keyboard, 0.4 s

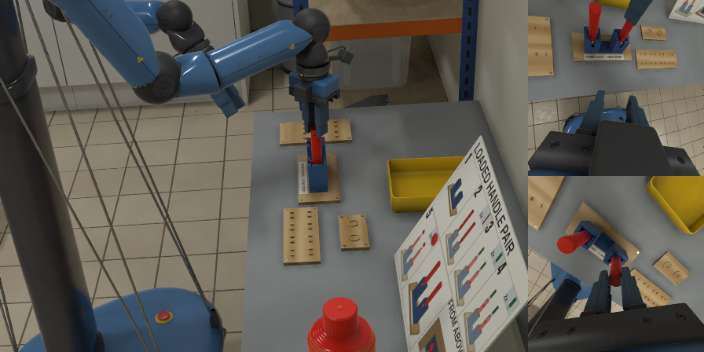R 35 918 1586, 0 100 0, 76 1 -65, 20. L -137 895 1658, 48 82 -31, -29 -19 -94, 36. Base. Camera 1075, -4 54 84, 100 8 0

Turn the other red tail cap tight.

R> z12
